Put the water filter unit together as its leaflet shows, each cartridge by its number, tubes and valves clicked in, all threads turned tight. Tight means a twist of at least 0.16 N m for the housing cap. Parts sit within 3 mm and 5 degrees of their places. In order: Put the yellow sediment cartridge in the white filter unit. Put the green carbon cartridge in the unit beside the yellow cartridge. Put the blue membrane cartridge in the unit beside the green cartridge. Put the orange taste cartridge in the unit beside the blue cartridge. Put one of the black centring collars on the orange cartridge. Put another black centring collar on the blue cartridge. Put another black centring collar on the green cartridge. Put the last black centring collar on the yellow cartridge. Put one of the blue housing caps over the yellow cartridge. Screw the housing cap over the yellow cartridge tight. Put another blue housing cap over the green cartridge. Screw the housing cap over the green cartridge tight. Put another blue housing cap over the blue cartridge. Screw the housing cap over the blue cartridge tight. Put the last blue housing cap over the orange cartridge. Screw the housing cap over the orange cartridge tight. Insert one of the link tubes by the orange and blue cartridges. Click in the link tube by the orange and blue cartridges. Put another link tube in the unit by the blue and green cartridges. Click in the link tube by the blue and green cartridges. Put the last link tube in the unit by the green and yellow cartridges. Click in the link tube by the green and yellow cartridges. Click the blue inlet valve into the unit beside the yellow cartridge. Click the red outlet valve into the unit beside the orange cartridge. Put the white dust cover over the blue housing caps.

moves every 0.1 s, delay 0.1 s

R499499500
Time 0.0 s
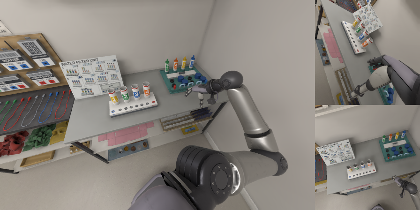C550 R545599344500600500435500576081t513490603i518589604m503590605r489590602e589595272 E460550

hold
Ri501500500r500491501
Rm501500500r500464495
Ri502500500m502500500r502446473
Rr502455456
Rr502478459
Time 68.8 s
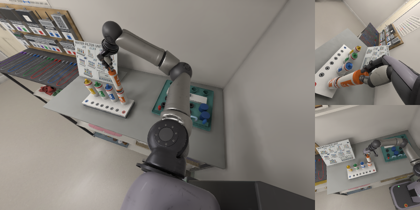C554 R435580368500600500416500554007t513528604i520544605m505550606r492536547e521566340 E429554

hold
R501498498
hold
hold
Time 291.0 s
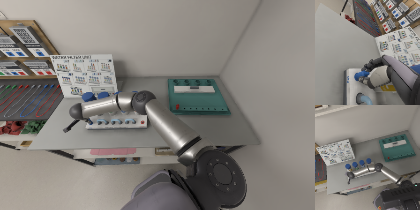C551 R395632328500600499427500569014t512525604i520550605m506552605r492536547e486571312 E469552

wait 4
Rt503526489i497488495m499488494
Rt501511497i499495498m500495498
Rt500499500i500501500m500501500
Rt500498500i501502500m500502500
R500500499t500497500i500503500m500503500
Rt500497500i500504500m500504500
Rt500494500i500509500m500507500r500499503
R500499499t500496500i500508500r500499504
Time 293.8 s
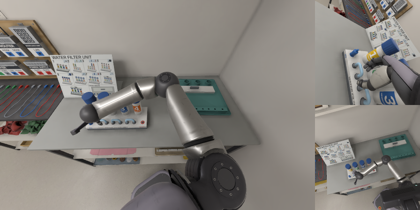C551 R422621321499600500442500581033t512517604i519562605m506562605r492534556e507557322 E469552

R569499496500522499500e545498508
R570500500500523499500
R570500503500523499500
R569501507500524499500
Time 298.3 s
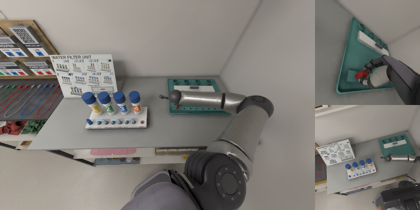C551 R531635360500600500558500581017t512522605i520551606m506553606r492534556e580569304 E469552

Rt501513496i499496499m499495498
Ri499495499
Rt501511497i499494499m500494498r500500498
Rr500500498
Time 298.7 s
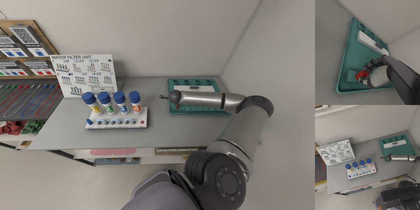C551 R531635360500600500558500581015t513525604i520552605m505553605r492534553e580569304 E469552

Ri499494498r500500498
hold
Rr500500498
hold
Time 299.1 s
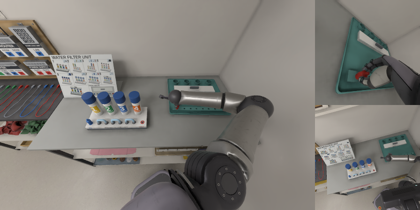C551 R531635360500600500558500581015t513524604i520552605m505553606r492534551e580569304 E469552

hold
R499499500r500501498
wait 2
R499491500
R498483499r500501499
R494478497
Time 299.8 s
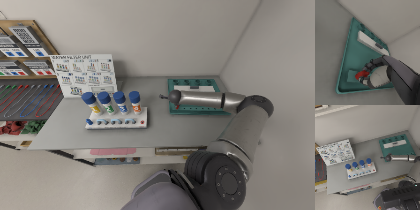C551 R531635360500600500558500581015t513524604i520552605m505553606r492535548e580569304 E469552

R488478494500499500500
R478481488
R466483483500498500500
R455485477500497500500
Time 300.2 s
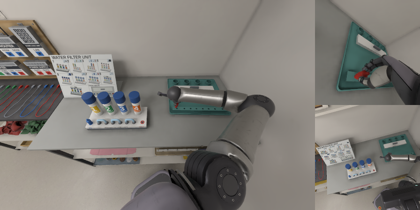C551 R527628358500600500558500582015t513524604i520552605m505553606r492536547e580567305 E469552

R448486473500496500500e470486525
R445486471500496500500e463485527
R443487470500496500500e459484527
R443487470500496500500e453484526
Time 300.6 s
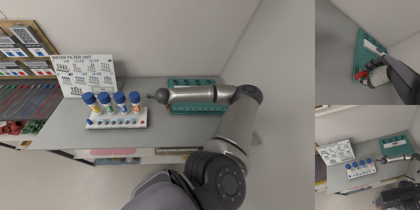C551 R511623350500600500554500584015t513524604i520552605m505553606r492536547e570563313 E469552

R443487470500496500500
R443488470499496500500
R444491470499496500500
R449496473499497500500
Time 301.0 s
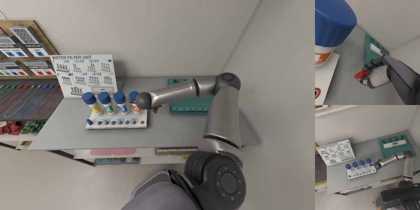C551 R491619340500600500550500586015t513524604i520552605m505553606r492536547e553557321 E469552

R457501477500497500500t500510497m500494497e451486506
R470507484e466493504
R482510490
R491508494
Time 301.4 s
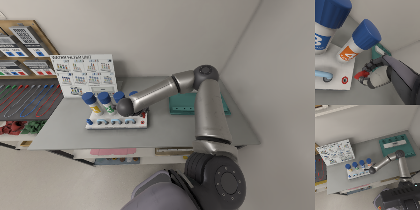C551 R476619331500600500547500588016t512524604i519552605m505553605r492536547e536553324 E469552

hold
hold
hold
R500500499
R500502500
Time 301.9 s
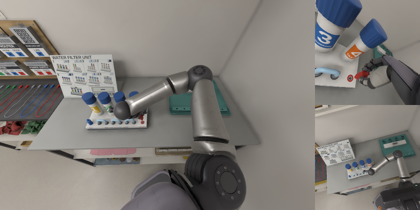C551 R474621330500600500547500588016t512524604i519551605m505553605r492536547e533554324 E469552

R499504500
R499505500
R498506500
R499506499501500499500
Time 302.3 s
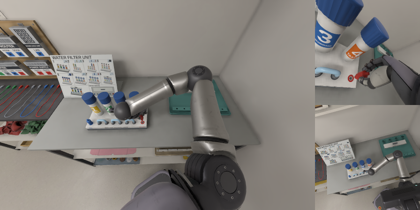C551 R474622330500600500547500588016t512524604i519551605m505553605r492536547e532554325 E469552

R499506499
R500506499
R500506499
R500506499
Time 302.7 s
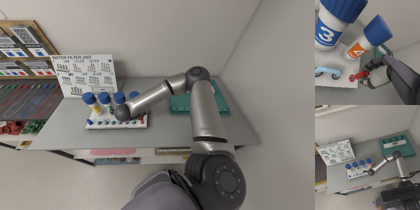C551 R474625330501600500547499588016t512524604i519551605m505553605r492536547e531555325 E469552

R499505499
R499505499
R499506499
R500506499
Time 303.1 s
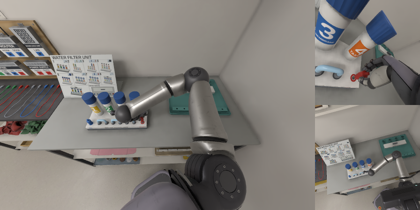C551 R474627330501600500547499588016t512524604i519551605m505553605r492536547e530556325 E469552

R500506499
R500506499
R499506499
R499506499
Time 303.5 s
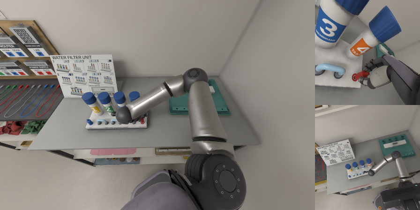C551 R474629330501600500547499588016t512524604i519551605m505553605r492536547e530557325 E469552

R499506499
R500507499
R500507500
R499499500
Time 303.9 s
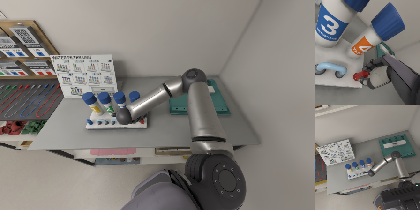C551 R474631331501600501547499588015t512524604i519551605m505552605r492536547e529557326 E469552

R499497500
hold
R500498499t502512497m500495499
hold
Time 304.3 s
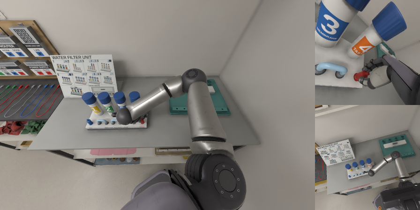C551 R474631330501600500547499588016t512524604i519551605m505553605r492536547e529557325 E469552

hold
Rt502513496m499493497
R499500499t503522493i499490497m499489495r500500501
R499502499t504529488i498486495m499485493
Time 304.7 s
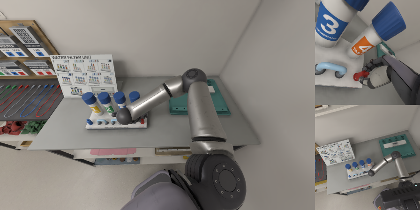C551 R474631330501600500547499588016t512524604i519551605m506553606r492536547e529557325 E469552

R500504499t504529487
R500506499t504529487i497485494m499484492
R500508499r500500499
R500509499
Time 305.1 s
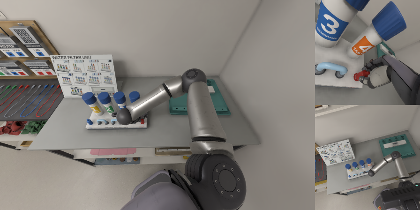C551 R474631331500600501547499588013t512526604i520551605m505553605r492536548e529557326 E469552

R500510499
R500511499
R501513499
R501514499
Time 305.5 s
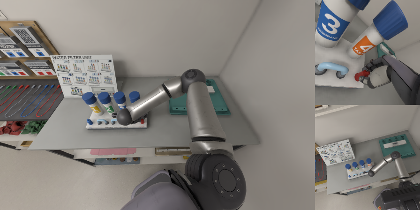C551 R473632331500600502547499588013t513526604i519551605m504552605r492536547e528558326 E469552

R501513499
R501514499
R499501501500500500500
R500500500499500500500
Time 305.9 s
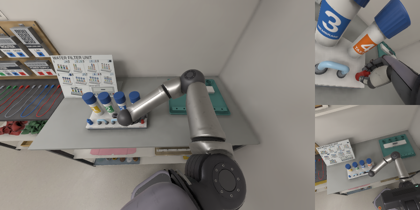C551 R473633331500600502547498588013t513526604i519551605m504552605r492536547e528558327 E469552

hold
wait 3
R499500500
hold
hold
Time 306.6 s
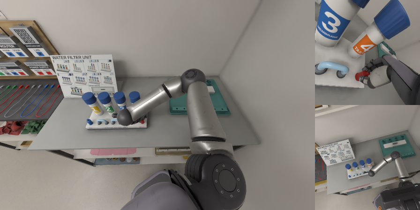C551 R473633331500600501547499588013t513526604i519551605m504552605r492536547e529558326 E469552

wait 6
Rt502517494i499491497m500491496
Rt500502500i500499500m500499500
Rt500499500i500501500m500501500
R499500499t500498500i500503500m500503500
Rt500497500i500504500m500504500
Rt500494500i500508500m500507500r500499502
Rm501506500r500499504
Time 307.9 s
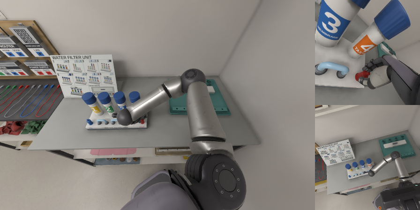C551 R473633331500600501547499588019t512523604i519554605m504555605r492536547e528557325 E469552

R500499499m501504500r500498505
Rt500499500i501502500m501501500r500498505
Rr500499505
R500495499
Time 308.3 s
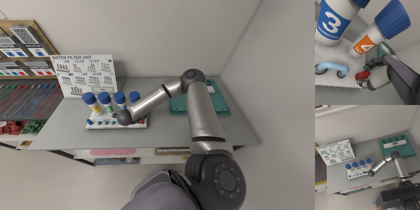C551 R473633331500600501547499588030t512518604i519560605m505561605r492534552e528557325 E469552

R500488499499500499500
R501480499t501503500i500498500m500499500
R501476500t501512498i499494499m500495499r500500499
R505475503t501503500i500498500m500499500r500500501
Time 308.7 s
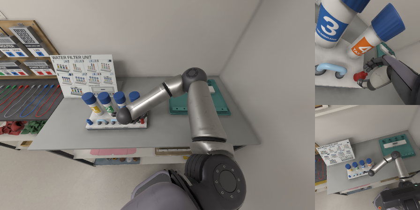C551 R474630331501600500547500588030t512518604i520560605m505561605r492534555e529556325 E469552

R513477510501499500500t501513497i499493498m500493498r500500499
R524479519501498500500t500496501i500501501m500500501r500500501e536494495
R537482529502496499500e549499492
R546485536502495499500e558504488
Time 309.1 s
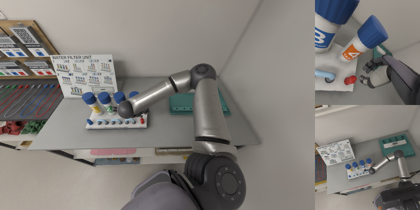C551 R478622334501600501546499589014t513528603i519555604m505555604r492534555e536552324 E469552

R551489540502494499500i500501500
R553493541503493499500
R554496541503492498500
R554498542504492498500
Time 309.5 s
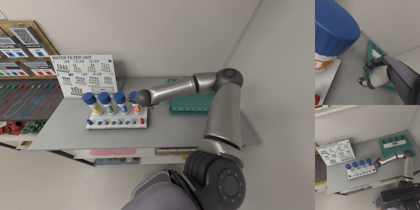C551 R494618347501600503540497592024t513521604i520557606m505558606r492534555e557554319 E469552

R554499542504491498500
R554501542504491498500
R554503542504491498500
R554504542504491499500
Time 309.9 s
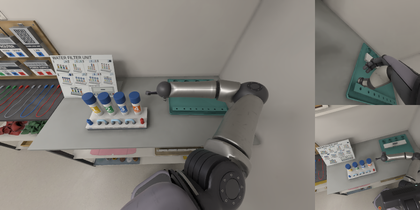C551 R513617363503600507530493595024t513521604i520558605m505558606r492534555e574561309 E469552

R554505542504491499500
R554507542504491499500
R554508542505491499500
R554509542505491499500
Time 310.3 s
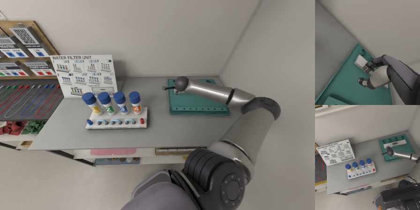C551 R531619378503599511520489597024t513521604i520558605m505558606r492534555e583569301 E469552

R554510541504491499500
R553512541504492499500
R552514541504493499500
R550516540503493500500
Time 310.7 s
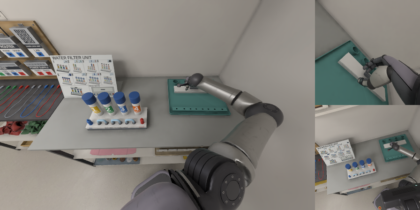C551 R550623393502599516509484598024t513521604i520558605m505558606r492534555e585571298 E469552

R546518537503494500500e483491521
R539517532503496500500e479494524
R528516523
R516513514
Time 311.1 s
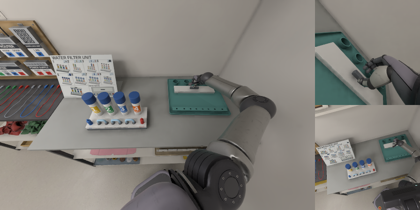C551 R567630406501598518501482598024t513521604i520558605m505558606r492534555e580568304 E469552

hold
R501503502
hold
hold
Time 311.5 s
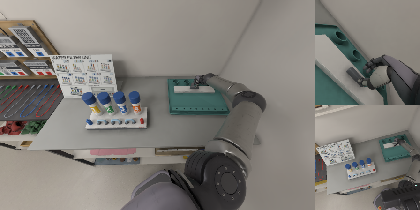C551 R571633409501598520501480598024t513521604i520558605m505558606r492534555e576568308 E469552

R499499499
hold
R499500499
R499505499501500500500
R498510499502499500500
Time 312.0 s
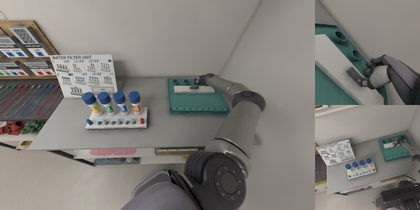C551 R571633410501598520501480598024t513521604i520558605m505558606r492534555e576568308 E469552

R498514499
R498514499
R499510499
R499505498
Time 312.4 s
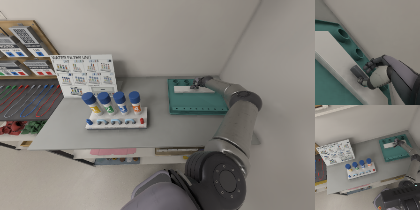C551 R571638410501598521500479598024t513521604i520558605m505558606r492534555e575569309 E469552

hold
Rt500504500i500496500m500496500
Rt500505500i500494500m500494500
Rt500505500
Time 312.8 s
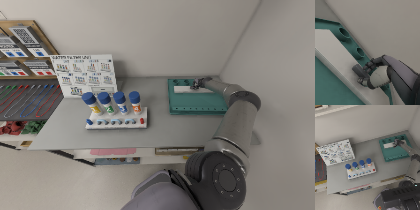C551 R571639410500598521500479598021t513523605i520556606m505556606r492534555e574569310 E469552

Rt500505500i500494500m500494500
Rt500504500i500494500m500494500
Rt499500500i500494500m500494500
Rt500503499i500498499m500498499
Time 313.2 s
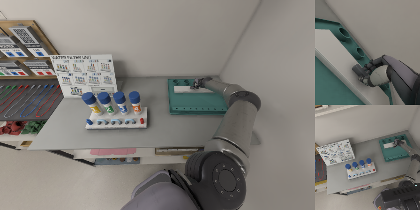C551 R571639410500598521500479598012t513526605i520550606m505550606r492534555e574569310 E469552

Rt500508497i499497498m500497497r500500498
Rt501514496i499496498m500496497
Ri499495498r500500497
Ri499494498m500494498
Rr500500498
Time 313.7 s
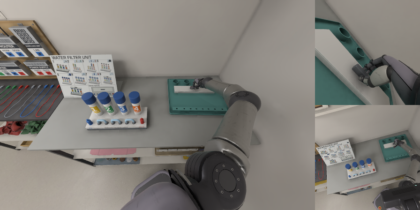C551 R571639410501598521500479598010t513528604i520550606m505550606r492534553e574569310 E469552

Rr500500498
hold
Rm499494497r500500498
R499499499
R499498499r500500498
R499492499
R497485498
R489478494r500501499
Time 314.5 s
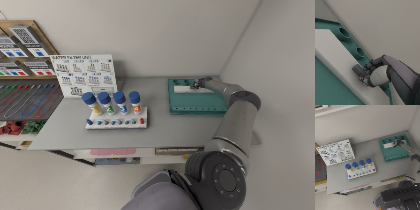C551 R571639410501598521500479598010t513527604i520550605m505550605r492534549e574569310 E469552

R479474490
R466469484
R456467480
R449465477m500495498r500501499
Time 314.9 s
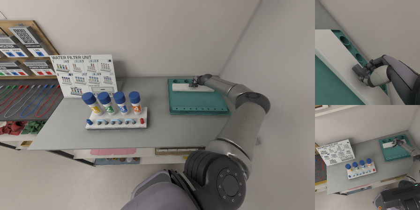C551 R565631407501598521500479598010t513527604i520550605m505549605r492535548e579567306 E469552

R445465476
R444466476
R443467476500499500500
R443469475
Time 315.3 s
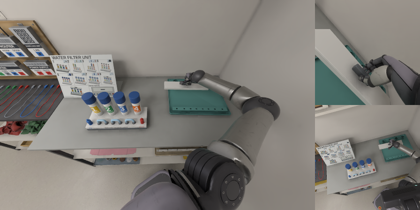C551 R547619399501598522501478598010t513527604i520550605m505550605r492536547e582568302 E469552

R443469474
R443471474
R442471474
R442472475499499500500e481481516
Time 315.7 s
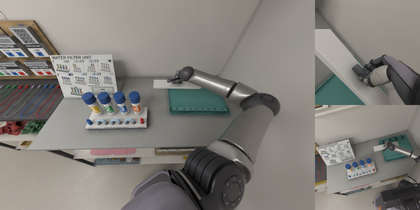C551 R528609390500598522500478598010t513527604i520550605m505550605r492536547e580564304 E469552

R441472474
R441474474
R441474474500499500500
R441475474
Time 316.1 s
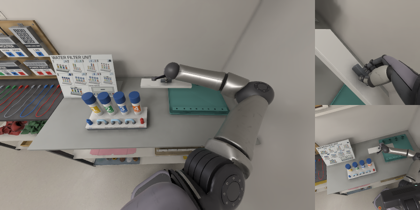C551 R508600382500598521499479598010t513527604i520550605m505550605r492536547e573556310 E469552

R440476473
R440477473500499500500
R439479473e455475512
R439480473500499500500e452478510
